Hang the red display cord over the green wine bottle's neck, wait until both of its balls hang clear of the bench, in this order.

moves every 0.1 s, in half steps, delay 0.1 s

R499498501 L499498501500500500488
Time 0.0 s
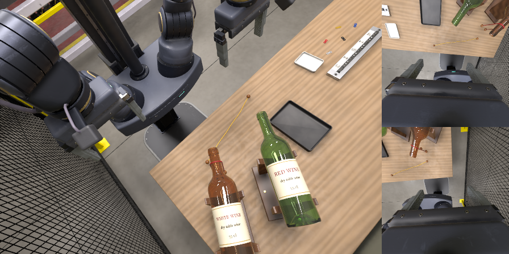C562 R445591293500600500426500433110e375548327 L512599349500600500426500433110e488547423

L498502496500496503500
L498508487499490507475
L496518472498482511500
L495526455498474517470
L496536436498470520500
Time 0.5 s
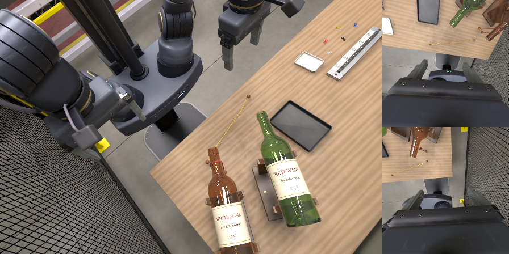C562 R445591293500600500426500433110e376548327 L512601346495600499431496428089e489548420

L496544422497468521486
L493548417497470521500
L492552414497468521488
L491552418496470519500
L489554421495470520488
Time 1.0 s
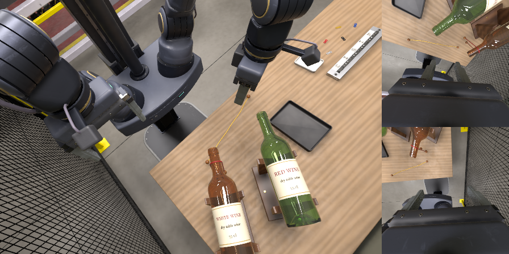C562 R445591293500600500426500433110e376548327 L511613325477597494456484412048e495553402

L484560420495468520500
L480562424497468521500
L478560433497470521500
L474562440495468520500
L474554454495468520500
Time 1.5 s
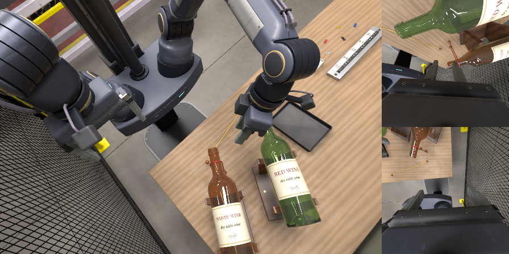C562 R445591293500600500426500433110e375548327 L506630303461590482489476404036e500562387

L473544467497468521500
L479532478496474519500
L484522488496480513500
L491510495497486509500
L496502499
